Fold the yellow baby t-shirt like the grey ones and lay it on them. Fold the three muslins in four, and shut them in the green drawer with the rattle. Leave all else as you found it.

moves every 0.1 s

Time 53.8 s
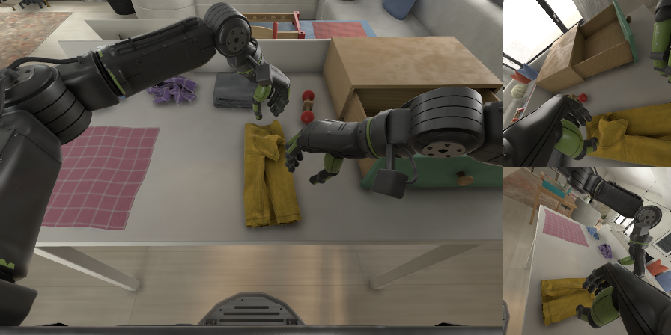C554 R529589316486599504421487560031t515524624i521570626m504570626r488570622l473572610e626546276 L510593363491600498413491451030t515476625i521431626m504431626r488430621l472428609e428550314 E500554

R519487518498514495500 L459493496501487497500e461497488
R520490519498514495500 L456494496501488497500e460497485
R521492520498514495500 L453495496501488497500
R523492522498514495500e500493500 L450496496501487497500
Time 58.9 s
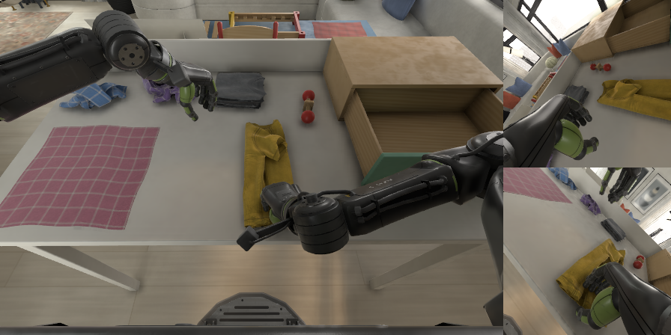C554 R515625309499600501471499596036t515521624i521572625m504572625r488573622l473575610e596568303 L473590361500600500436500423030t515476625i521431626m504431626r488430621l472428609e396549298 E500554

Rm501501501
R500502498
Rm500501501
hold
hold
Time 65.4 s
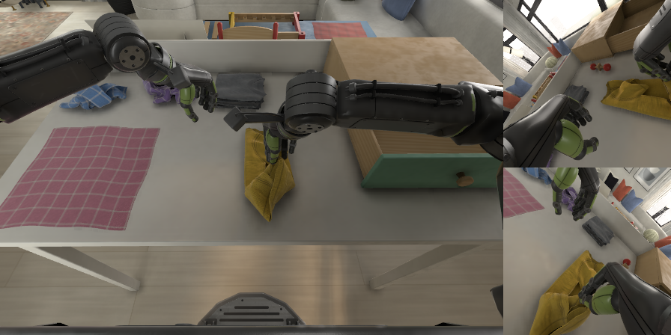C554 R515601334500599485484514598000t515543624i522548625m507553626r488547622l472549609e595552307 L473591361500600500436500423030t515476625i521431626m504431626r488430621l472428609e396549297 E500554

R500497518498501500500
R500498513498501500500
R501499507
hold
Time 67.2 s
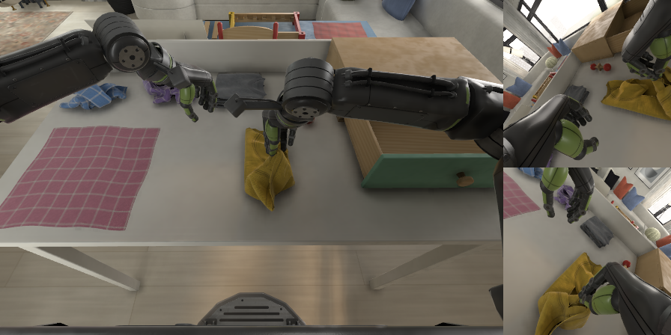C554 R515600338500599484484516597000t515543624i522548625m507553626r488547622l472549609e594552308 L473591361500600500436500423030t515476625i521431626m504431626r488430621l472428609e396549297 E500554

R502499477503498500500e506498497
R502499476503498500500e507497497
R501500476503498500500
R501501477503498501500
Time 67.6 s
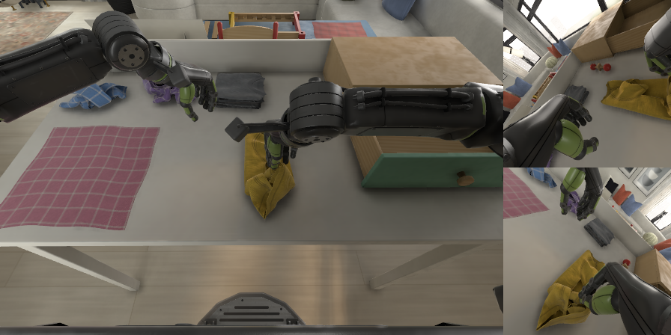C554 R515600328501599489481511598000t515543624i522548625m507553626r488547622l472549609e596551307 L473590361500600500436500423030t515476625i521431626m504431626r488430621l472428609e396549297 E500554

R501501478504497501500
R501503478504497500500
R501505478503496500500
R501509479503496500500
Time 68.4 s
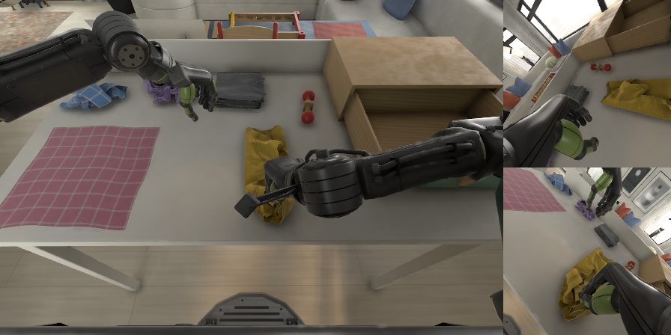C554 R516608313501600498471502596000t515543624i522548625m507553626r488547622l472549609e598558305 L473590361500600500436500423030t515476625i521431626m504431626r488430621l472428609e396549297 E500554

R501517487502495501500e503509496
R501519489501496501500
R502520491500496500500
R502516494500497500500
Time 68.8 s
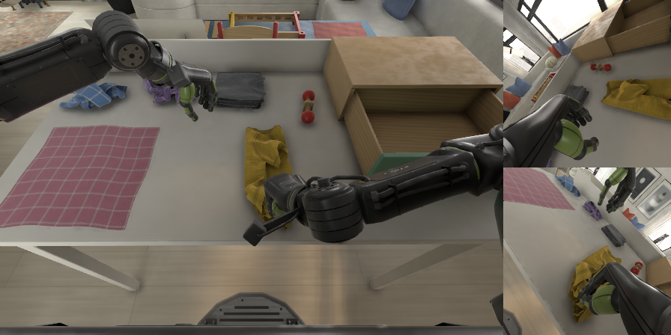C554 R516617308500600500465500593000t515543624i522548625m507553626r488547622l472549609e599563303 L473590361500600500436500423030t515476625i521431626m504431626r488430621l472428609e396549297 E500554

R501512496500498500500
R500506498
R500501499
hold
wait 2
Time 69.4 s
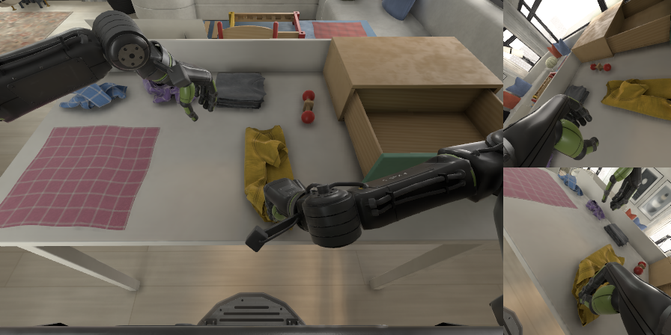C554 R516620308500600500463500593000t515543624i522548625m507553626r488547622l472549609e600565302 L473590361500600500436500423030t515476625i521431626m504431626r488430621l472428609e396549297 E500554

R501498499t506539476i496480489m498487493r500502500l500502501
R501497499t503519490i498495497m498498497r500509501l499510501
Rt501492500i499515501m499512500r499519501l499516501
Rt501479501i499520501m501514500r500516500l500517500
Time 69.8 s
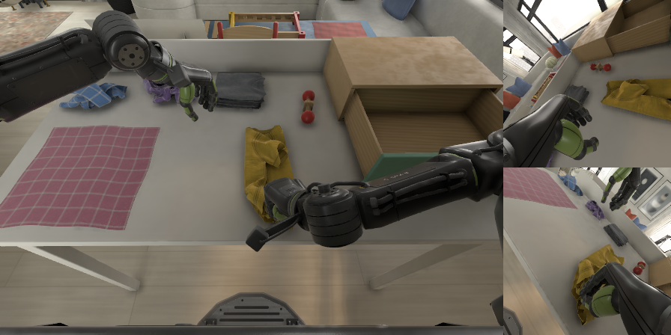C554 R516620308500600500463500593001t515541623i521555625m504559625r487560622l471561610e600565302 L473590361500600500436500423030t515476625i521431626m504431626r488430621l472428609e396549297 E500554

Rt501477501i500515501m500515500r501508499l501510499
Rt500486500i500510500m500508500r500507499l501507499
Rt500497500m500503500r500505500l501505499
hold
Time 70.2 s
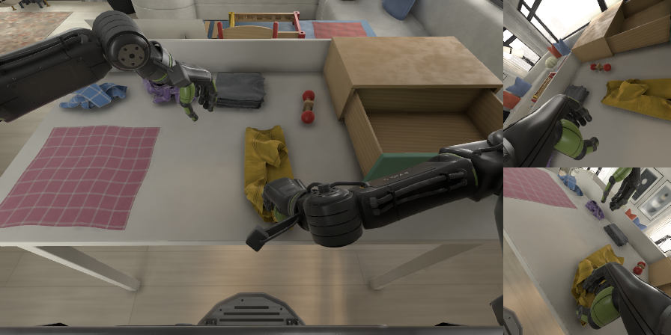C554 R516620308500600500463500593031t515523624i521569626m504570625r487569622l472571609e600565302 L473590361500600500436500423030t515476625i521431626m504431626r488430621l472428609e396549297 E500554

hold
hold
R500492499500497500500 L500500490500501500500
R501483499500495500500 L501501479
R503480500500494500500 L501503468500502500500
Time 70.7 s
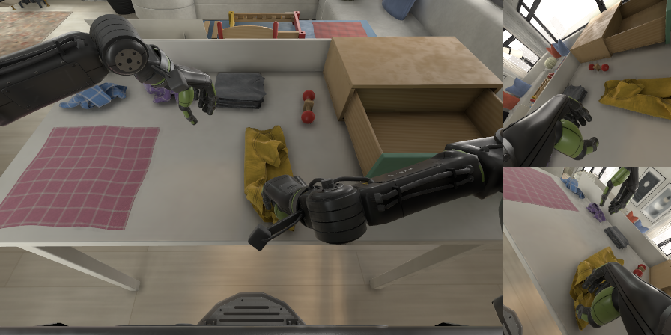C554 R516616307500600500459500591031t515524624i521569626m504570625r488569622l472572609e601562302 L473591357500600500435500424030t515476625i521431626m504431626r488430621l472428609e394549296 E500554

R502487500500496500500 L501504463
R501495499 L501503474
L501501490
hold
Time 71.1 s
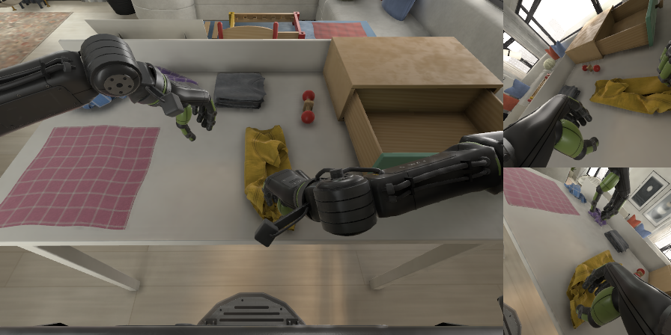C554 R517613308500600500456500590031t515524624i521569626m504570625r488569622l472572609e603560302 L473592347500600500434501425030t515476625i521431626m504431626r488430621l472428609e390550292 E500554

L501499500500501501500
hold
L501498499500500500500
hold
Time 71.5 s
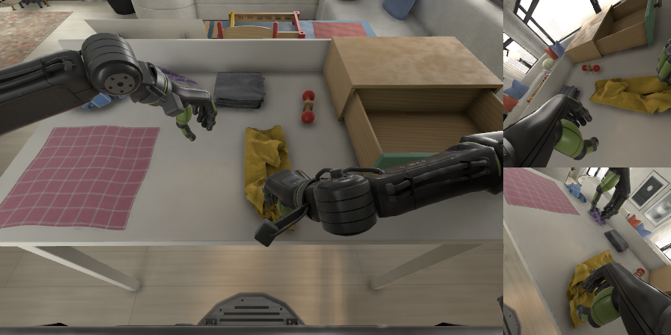C554 R517613308500600500456500590031t515524624i521569626m504570625r488569622l472572609e603560301 L473592347500600500434500425030t515476625i521431626m504431626r488430621l472428609e390550292 E500554

R500499499 L500499499
hold
L501499499
hold
L501499499
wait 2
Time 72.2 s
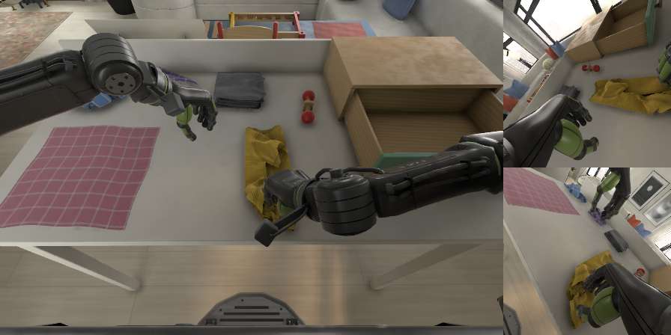C554 R517613308500600500456500590031t515524624i521569626m504570625r488569622l472572609e603560301 L473592347500600500434500425030t515476625i521431626m504431626r488430621l472428609e390550292 E500554

B496498500
B486491501
B473482501
B464477502
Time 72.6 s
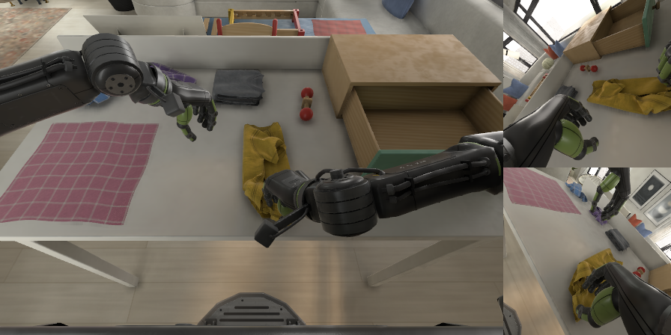C554 R518613307501600499456501590031t515524624i521570626m504570625r488569622l472572609e605560299 L474593346500600499434500425030t515476625i521431626m504431626r488430621l472428609e392550290 E500554

B464477502
B472483501
B487492500
hold
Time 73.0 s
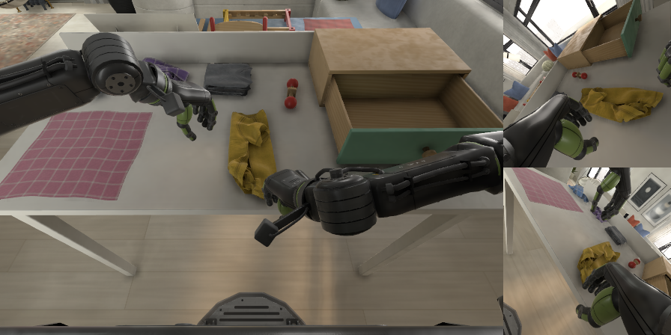C553 R516613309500600501456499590031t515524624i521570626m504570625r488569622l472572609e601560305 L473591348499600501434500425030t515476625i521431626m504431626r488430621l472428609e388550296 E500554

hold
hold
hold
hold
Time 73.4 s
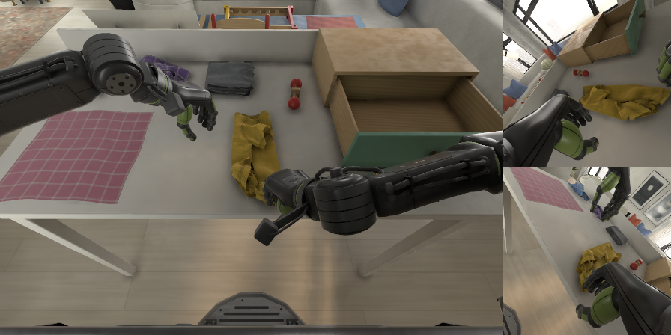C554 R517614308500600499456501590031t515524624i521570626m504570625r488569622l472572609e604560300 L474593347500600499434500425030t515476625i521431626m504431626r488430621l472428609e391550291 E500554

hold
hold
hold
hold
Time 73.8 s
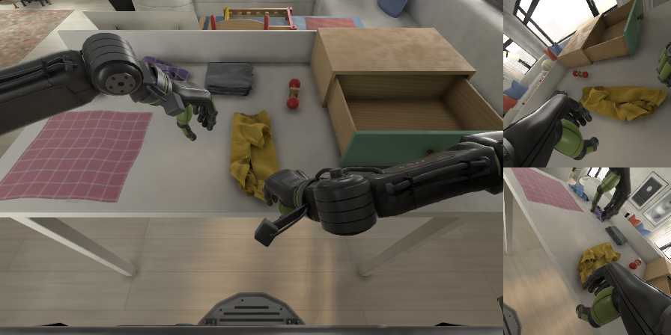C554 R517613308500600500456500590031t515524624i521570626m504570625r488569622l472572609e603560302 L473592347500600500434500425030t515476625i521431626m504431626r488430621l472428609e390550293 E500554

R504497502500497500500 L500501496500501500500
R509495504500494500500 L500504491500502500500
R514492507500490500500 L500507486500504500500
R517491510501487500500 L501510484500505500500
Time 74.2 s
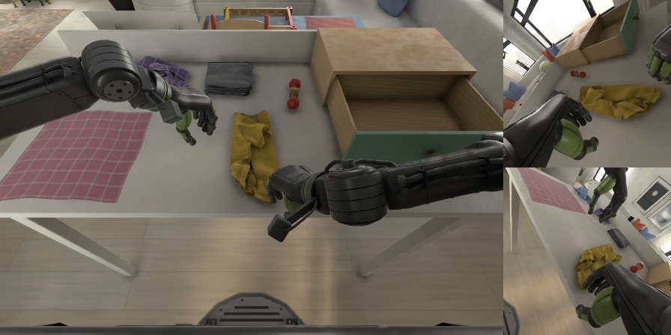C554 R520612310500600499448501586031t515524624i521570626m504570625r488569622l472572609e609557297 L473594344500600500431500427030t515476625i521431626m504431626r488430621l472428609e389551291 E500554

R519490512501486500500 L500511484500505500500
R519490512500487500500 L500511484500505500500
R518490511500487500500 L500511484500505500500
R518490511500487500500 L499511484500505500500
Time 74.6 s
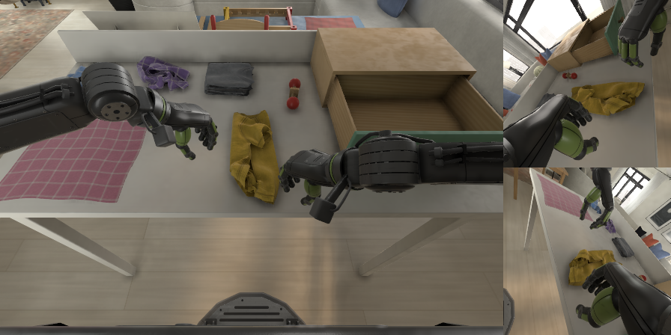C554 R528608315500600500432500574031t515524624i521570626m504570625r488569622l472572609e620550286 L473600338500600500426500433030t515476625i521431626m504431626r488430621l472428609e386554288 E500554

R515492509500489500500 L499509487500504500500
R510494506500492500500 L500506490500503500500
R505497503 L500503494
R502499501500499500500
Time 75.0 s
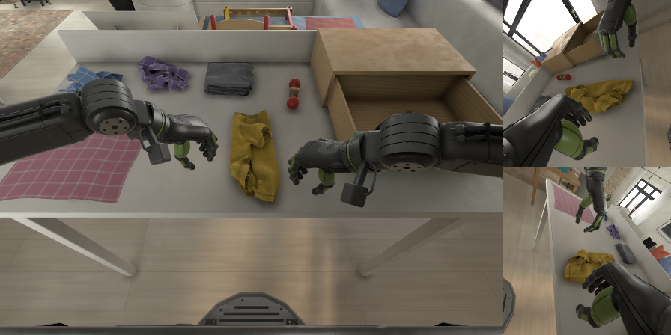C554 R533605319500600500424500565031t515524624i521570626m504570625r488569622l472572609e624548281 L473603334500600500423500436030t515476625i521431626m504431626r488430621l472428609e385555286 E500554

R500499499
hold
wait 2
Lt500501500i500498500
Lt499508501i499489502m500508494r500505498l500502500
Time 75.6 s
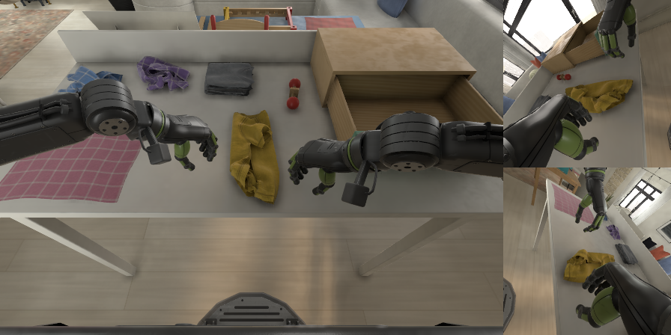C554 R533605319500600500424500565031t515524624i521570626m504570625r488569622l472572609e624548281 L473603334500600500423500436030t515476625i521430626m504431626r488430621l472428609e385555286 E500554

Lt499521502i497476502m501519478r501521485l503514495
Lt500530500i495471499m502524461r502527468l507530480
Lt500527497i495477496m501515460r502522454l506530462
Lm501505477r501507465l504515461
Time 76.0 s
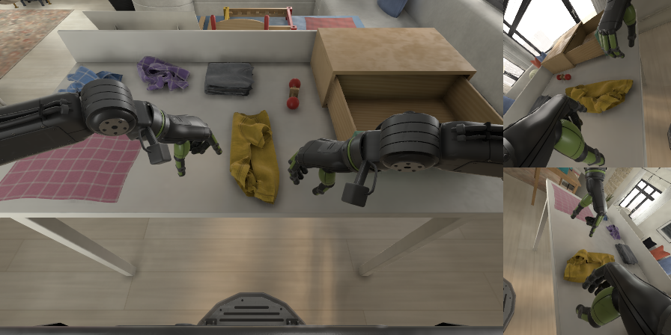C554 R533605319500600500424500565031t515524624i521570626m504570625r488569622l472572609e624548281 L473603334500600500423500436057t515501626i517403626m505455593r489456596l476453596e385555286 E500554

Lt500507498m501502491r501501483l501503473
Lm500500495l500500491
Li500499500r500500498l500500498
Lr500500498l500500498
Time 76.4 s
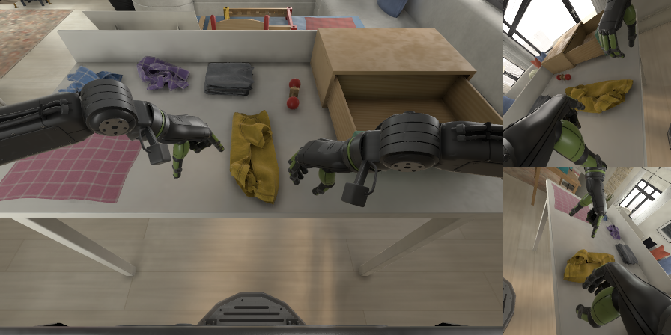C554 R533605319500600499424500565031t515524624i521570626m504570625r488569622l472572609e624548281 L473603334500600500423500436072t515512623i515394624m506457574r490460569l479462562e385555286 E500554

Lr500500498l500499497
L502499499t500484501i500511501r500500497
L505499498500499500500t500483501i500512501r500500498
L508499496t500486501i500513501
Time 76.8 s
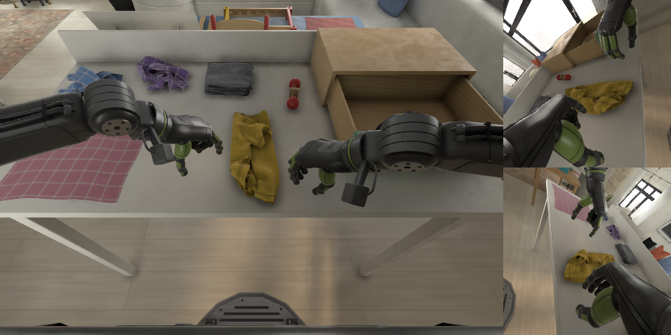C554 R533605319500600500424500565031t515524624i521570626m504570625r488569622l472572609e624548281 L474603334500600500423500436054t515499624i515405625m506457574r490460566l479461559e386555287 E500554

L512500494500499500500t500488500i500512500
L515501494500499500500t500486500i500512500
L515501494500498500500t500487500i500511500
L514502494t500489500i500512500
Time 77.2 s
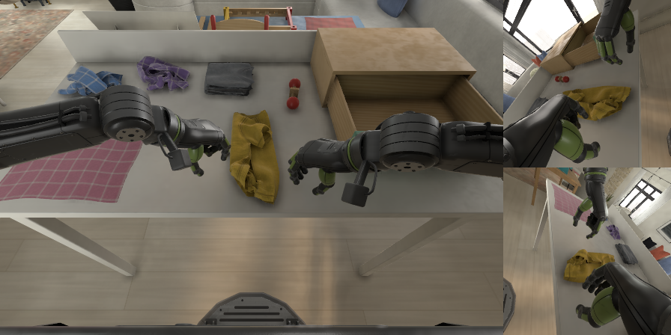C554 R533605319500600499424500565031t515524624i521570626m504570625r488569622l472572609e624548281 L480603331500600500425500434029t515482625i515421626m506457574r490460566l479461559e389556290 E500554

L513502494500498500500t500491500i500512500
L512503494t500492500i500511500
L512503494500499499500t501492498i501511498m500500499r500500499l500500499e509500508
L512504495500498499500t500498500i500503500m500500501r499500500l500500501
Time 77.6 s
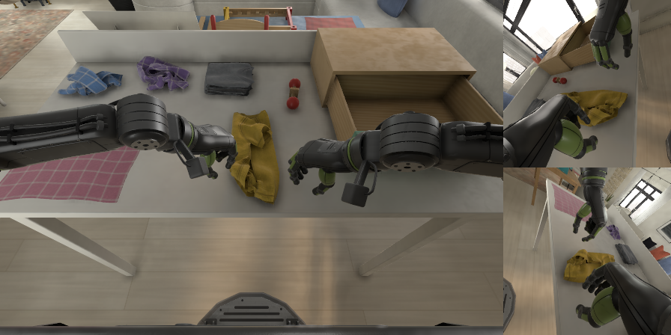C554 R533605319500600500424500565031t515524624i521570626m504570625r488569622l472572609e624548281 L485605329500600499426500433013t515473624i515434625m506457574r490460566l479461559e392557294 E500554

L511503496t501490497i501511497m500500499r500500499l500500499
L510504495500499500500t502479493i503522492m500500497r500500497l500500498
L510505495500498500500t500497499i500504499m500499500r500499500l501500500
L510505495t499510503i498488503m500500502r500500501l500500501
